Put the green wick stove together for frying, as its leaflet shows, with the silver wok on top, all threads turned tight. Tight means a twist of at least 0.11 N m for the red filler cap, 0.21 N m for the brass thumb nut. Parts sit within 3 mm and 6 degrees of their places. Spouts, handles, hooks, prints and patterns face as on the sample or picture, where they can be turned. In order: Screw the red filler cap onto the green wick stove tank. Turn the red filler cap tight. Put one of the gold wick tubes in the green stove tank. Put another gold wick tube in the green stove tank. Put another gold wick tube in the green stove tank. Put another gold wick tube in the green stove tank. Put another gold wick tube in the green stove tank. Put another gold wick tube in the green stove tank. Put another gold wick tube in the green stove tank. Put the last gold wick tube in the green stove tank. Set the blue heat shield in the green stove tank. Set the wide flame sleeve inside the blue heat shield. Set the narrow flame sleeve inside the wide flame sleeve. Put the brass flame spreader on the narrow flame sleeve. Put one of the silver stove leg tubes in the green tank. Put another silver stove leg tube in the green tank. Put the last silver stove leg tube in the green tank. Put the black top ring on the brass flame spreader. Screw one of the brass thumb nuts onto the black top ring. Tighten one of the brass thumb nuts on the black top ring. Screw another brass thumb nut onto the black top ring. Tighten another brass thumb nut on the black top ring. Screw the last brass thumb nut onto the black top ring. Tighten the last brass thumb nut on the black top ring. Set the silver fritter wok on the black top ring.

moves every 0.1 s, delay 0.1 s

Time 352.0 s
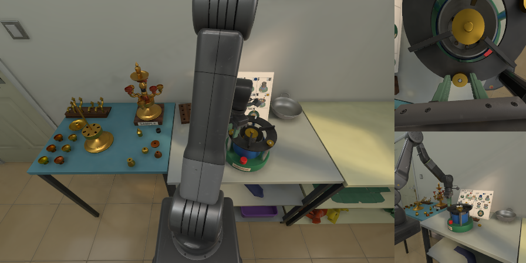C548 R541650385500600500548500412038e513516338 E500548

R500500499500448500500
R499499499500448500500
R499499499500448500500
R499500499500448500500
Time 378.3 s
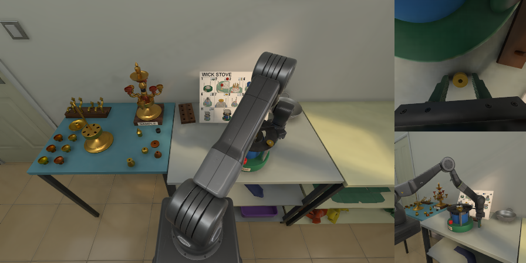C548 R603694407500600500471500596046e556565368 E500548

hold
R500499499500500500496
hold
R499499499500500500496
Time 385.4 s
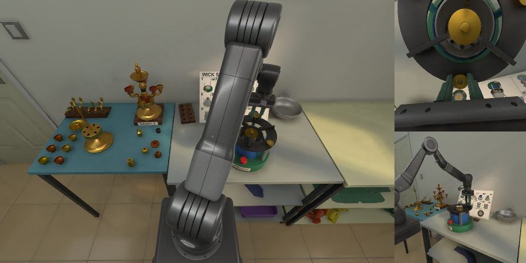C548 R574650411501600500402501521027e531531354 E500548

hold
R498499499500500500511
hold
R498499499500499500500
hold
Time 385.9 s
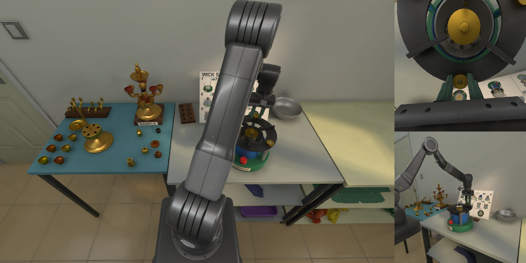C548 R574650411500600500402500521033e531531354 E500548

R499498499500496500500
R499499499500478500500
R499499500500458500500
R499499500500450500500
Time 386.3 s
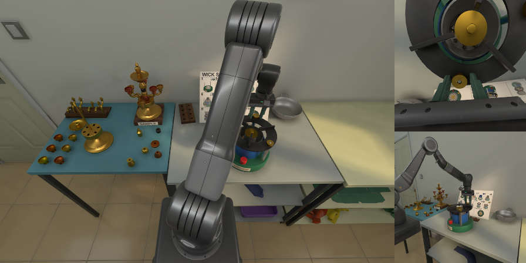C548 R574650411500600500400500498038e531531354 E500548

R499499499500449500500
R499499498500448500500
R499499499500448500500
R499499499500448500500
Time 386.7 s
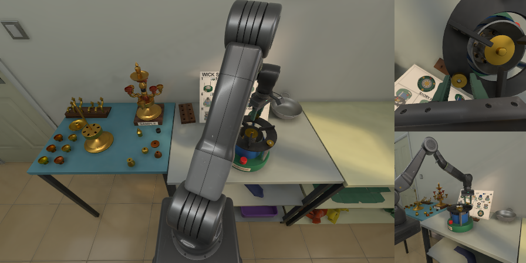C548 R574650411500600500430500428038e531531354 E500548

R499499499500448500500
R499499499500448500500
R499499499500448500500
R499499499500448500500
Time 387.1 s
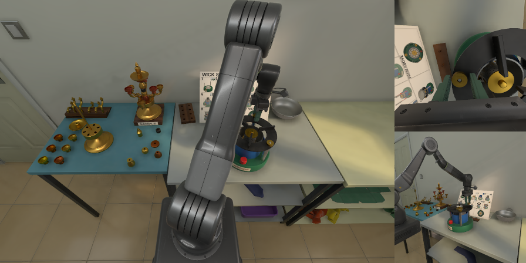C548 R574650411500600500502500400038e531531354 E500548

R500499499500448500500
R500499499500449500500
R499499499500449500500
R499499499500448500500
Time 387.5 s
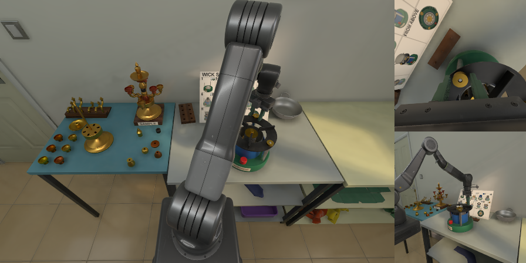C548 R574650411500600500572500430038e531531354 E500548

R499499499500448500500
R499499499500448500500
R499499499500448500500
R499499499500448500500
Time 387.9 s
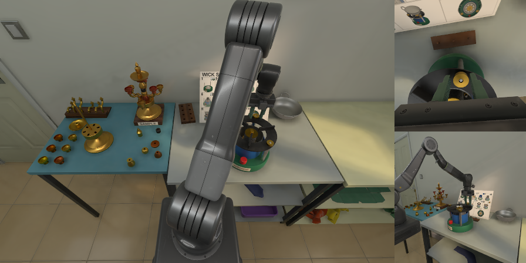C548 R574650411500600500600500502038e531531354 E500548

R499499499500448500500
R499499499500448500500
R499499499500449500500
R499499499500449500500
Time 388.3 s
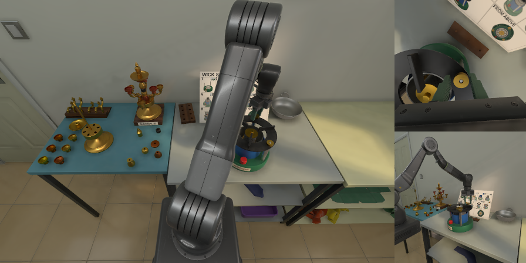C548 R574650411500600500569500572038e531531354 E500548

R499499499500448500500
R499500499500448500500
R499500499501448500500
R499499499501448500500
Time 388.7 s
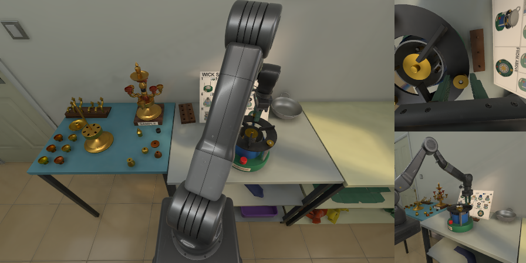C548 R574650411500600500499500600038e531531354 E500548

R499498499500452500500
R499499499500470500500
hold
hold
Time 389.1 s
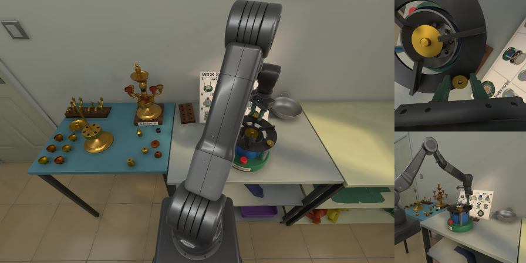C548 R574650411500600500446500584038e531531354 E500548

R499499499500500499496
hold
hold
hold
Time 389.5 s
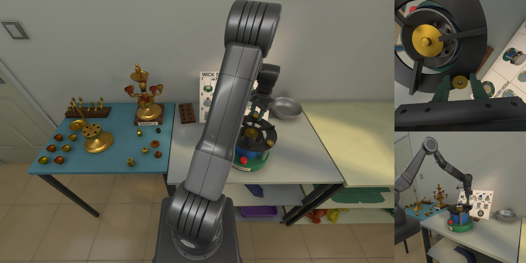C548 R574650411500600500445500584038e531531354 E500548

R500499499500500500496
hold
R499499499500500500496
hold
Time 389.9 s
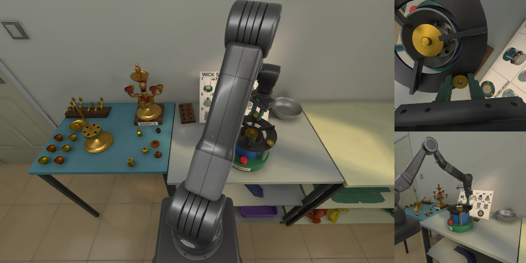C548 R574650411500600500445500584028e531531354 E500548

R499499499500500500496
hold
R499499499501504500500
R499499499501522500500
R499499499500541500500
R499499499500550500500
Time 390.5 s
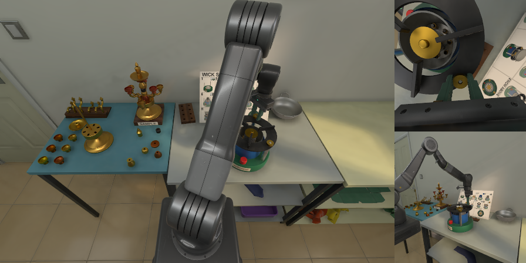C548 R574650411500600500458500591027e531531354 E500548

R499499499500551500500
R499499499500552500500
R499499498500552500500
R499499498500552500500
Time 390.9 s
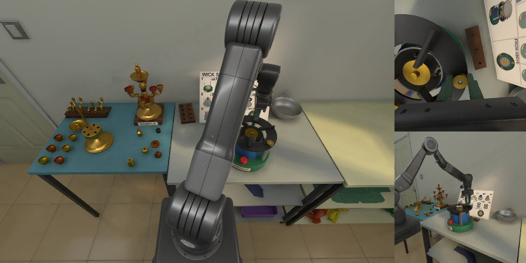C548 R574650411500600500532500595027e531531354 E500548

R499499498500552500500
R499499497500552500500
R498499497500552500500
R498499497500552500500
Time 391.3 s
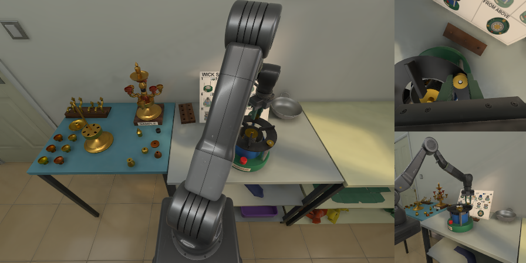C548 R574650411500600500590500544027e531531354 E500548

R498499497500552500500
R498499497500552500500
R497499497500552500500
R497499497500552500500
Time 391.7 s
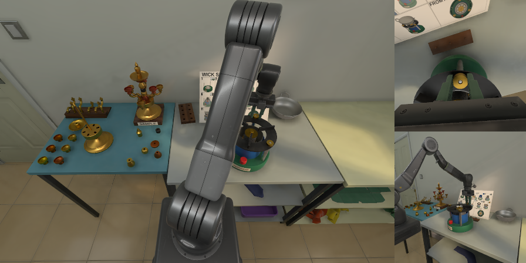C548 R574650411500600501595500467027e531531354 E500548

R497499497499552501500
R497498497499552501500
R496498497500552501500
R496498498500551500500
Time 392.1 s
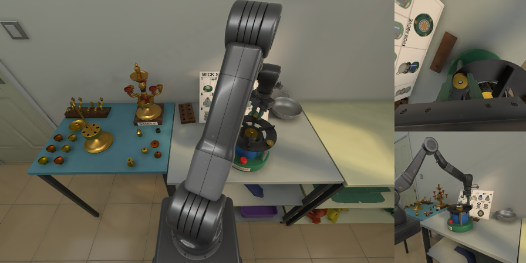C548 R574650411500600500544500410027e531531354 E500548

R496498498500551501500
R496498498500552501500
R496498498500552501500
R496498499500552501500
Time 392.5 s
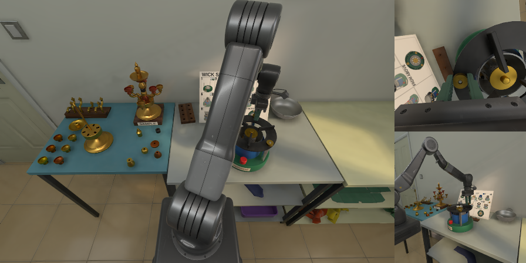C548 R574650411501600500468500405027e530531354 E500548

R496498499500552500500
R496498499500552500500
R497498499501552501500
R497498500501552500500
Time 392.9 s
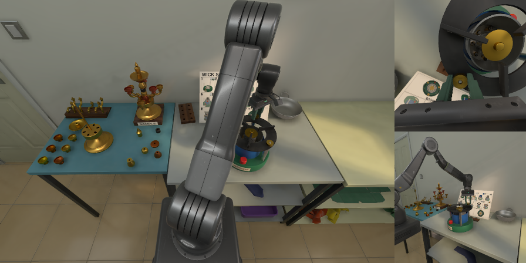C548 R574650411501600499410500456027e530531354 E500548

R497498500500548500500
R497498500500530500500
hold
hold
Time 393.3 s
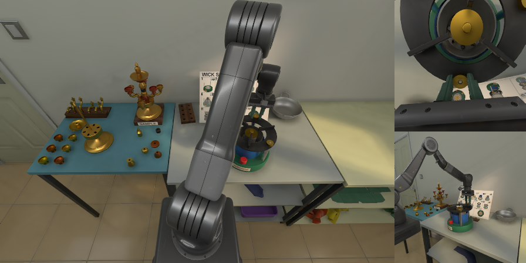C548 R574650411500600500402500519027e531531354 E500548

hold
R498498500500500500511
hold
hold
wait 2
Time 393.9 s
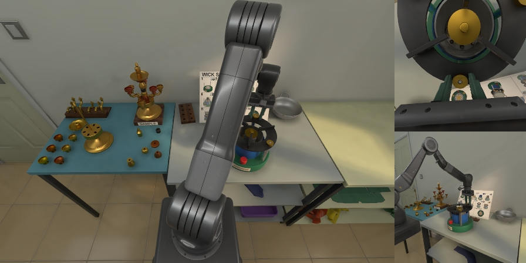C548 R574650411500600500402500521038e531531354 E500548

hold
R499499499501488500500
R499499499501467500500
R499499499500453500500
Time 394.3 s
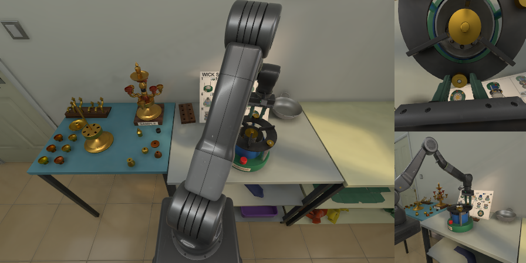C548 R574650411500600500401500514038e531531354 E500548

R499499499500449500500
R499499499500448500500
R499499499500448500500
R499499499500448500500
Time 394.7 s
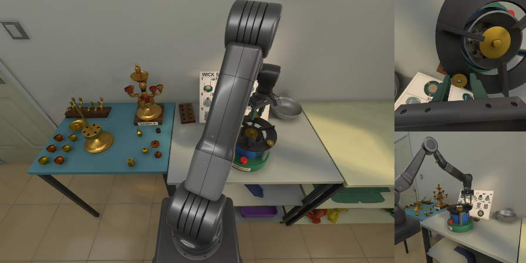C548 R574650411500600500418500443038e531531354 E500548

R499499499500448500500
R499499499500448500500
R499499499500448500500
R499499499500448500500
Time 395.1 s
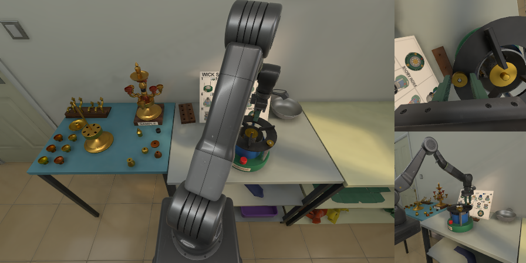C548 R574650411500600500482500402038e531531354 E500548

R499499499500449500500
R499499499500449500500
R499499499500448500500
R499499499500448500500
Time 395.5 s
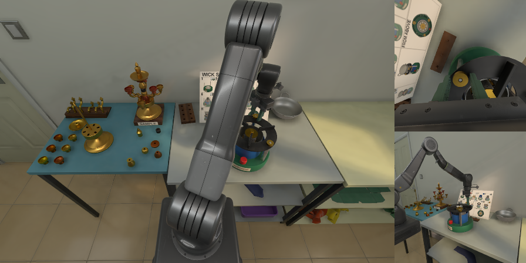C548 R574650411500600500557500418038e531531354 E500548

R499499499500448500500
R499499499500448500500
R499499499500448500500
R499499499500448500500
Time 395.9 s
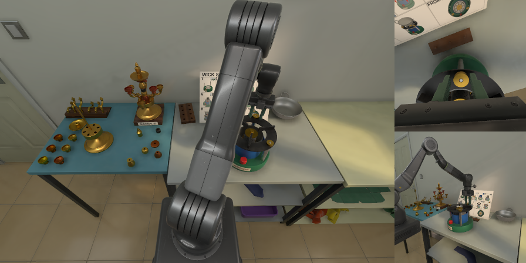C548 R574650411500600500598500482038e531531354 E500548

R500499499500448500500
R500499499501448500500
R499500499501449500500
R499499499500449500500
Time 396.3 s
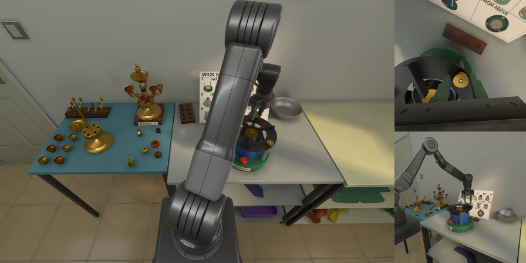C548 R574650411500600500582500557038e531531354 E500548

R499499499500448499500
R499499499500460499500
R499499499500481500500
R499499499
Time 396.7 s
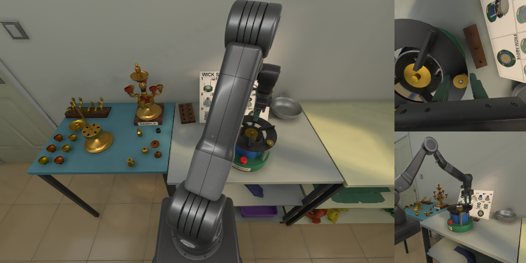C548 R574650411500600500525500597038e531531354 E500548

hold
R499499499500500500496
hold
hold
hold
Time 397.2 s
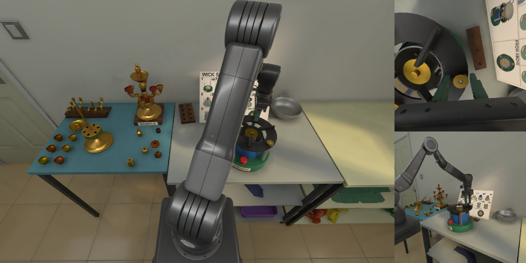C548 R574650411500600500520500598038e531531354 E500548

R499499499500500500496
hold
R499499499500500500496
hold
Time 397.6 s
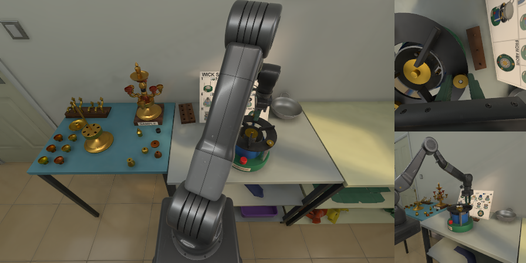C548 R574650411500600500520500598030e531531354 E500548

R499499498500500500496
hold
R499499498500512500500
R499499498500533500500
R499499498500547500500
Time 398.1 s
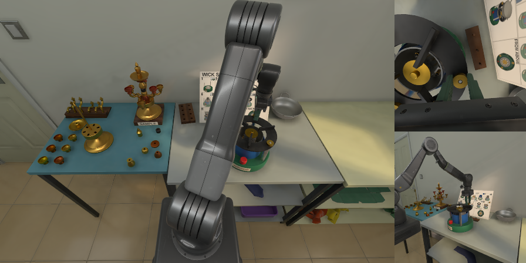C548 R574650411500600500527500596027e531531354 E500548

R499499498500552500500
R499499498500552500500
R499499497500552500500
R498499497500553500500
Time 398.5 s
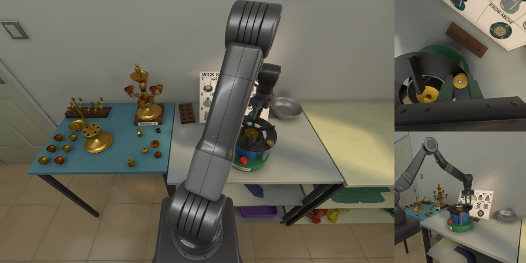C548 R574650411500600500585500553027e531531354 E500548

R498499497500553500500
R498499497499553500500
R498499497499553500500
R497499497499552500500
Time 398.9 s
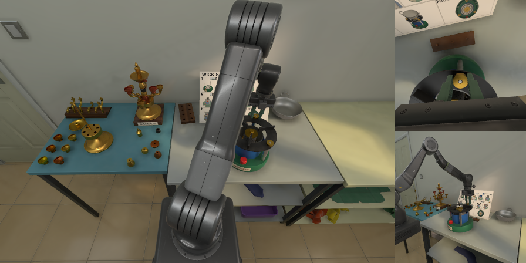C548 R574650411500600501597500478027e531531354 E500548

R497499497499552500500
R497499497500553500500
R497499497500553500500
R496499497500553501500
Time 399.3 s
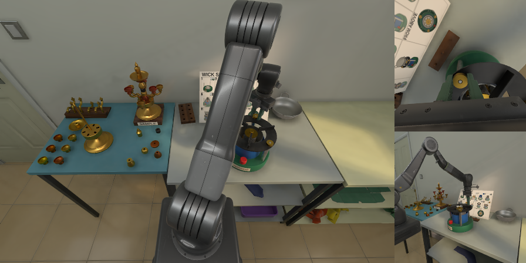C548 R574650411501600500553500415027e530531354 E500548

R496499498500553501500
R496499498500552501500
R496499498500552501500
R496499499500553501500
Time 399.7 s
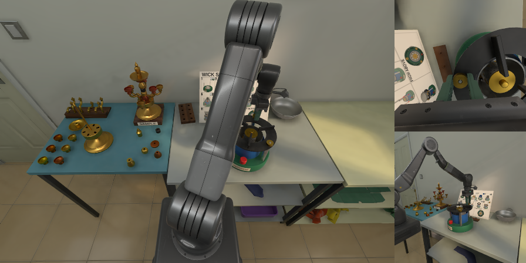C548 R574650411501600500478500403027e530531354 E500548

R496499499500553501500
R496499499501552501500
R497498499501552501500
R497498499500553500500
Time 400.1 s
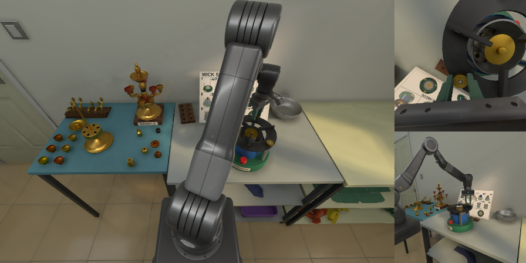C548 R574650411500600500415500447027e530531354 E500548

R497498500500553500500
R497498500500541500500
R497498500501520500500
hold
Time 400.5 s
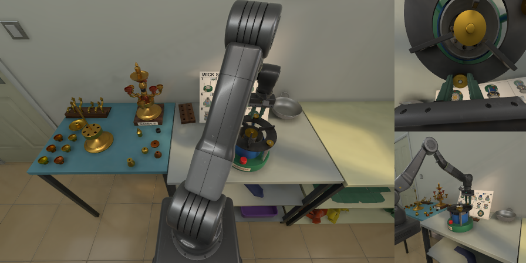C548 R574650411500600499401500516027e531531354 E500548

hold
R498498500500500500511
hold
hold
hold
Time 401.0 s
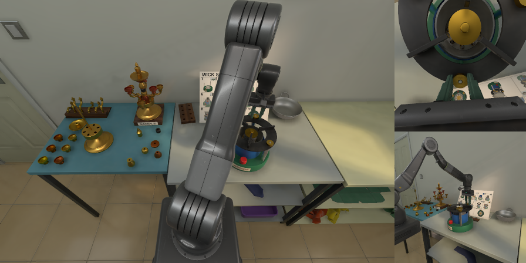C548 R574650411500600500402500520031e531531354 E500548

hold
hold
R499499499500497500500
R499499499500478500500
R499499499500458500500
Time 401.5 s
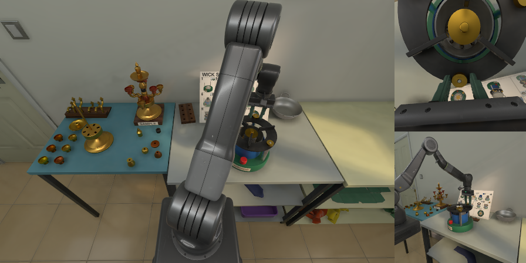C548 R574650411500600500402500519038e531531354 E500548

R499499499500450500500
R499499499500449500500
R499499499500448500500
R499499499500448500500
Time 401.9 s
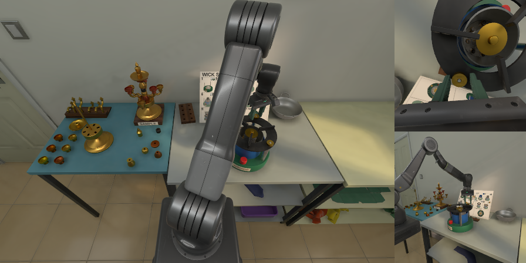C548 R574650411500600500412500452038e531531354 E500548

R499499499500448501500
R499500499500448501500
R499500499500448500500
R499499499500449500500
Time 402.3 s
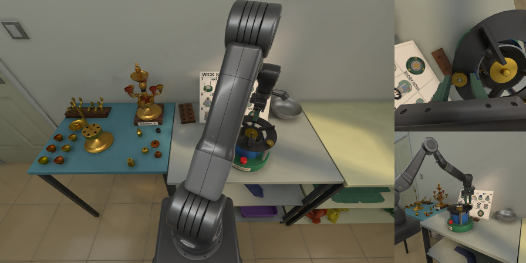C548 R574650411500600500473500404038e531531354 E500548

R499499499500449500500
R500499499500448500500
R499499499500448500500
R499499499500448500500
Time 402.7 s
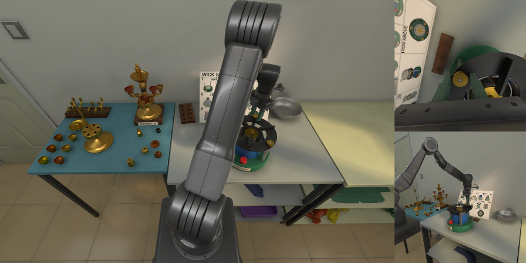C548 R574650411500600500548500413038e531531354 E500548

R499499499500448500500
R499499499500448500500
R499499499500448500500
R499499499500448500500
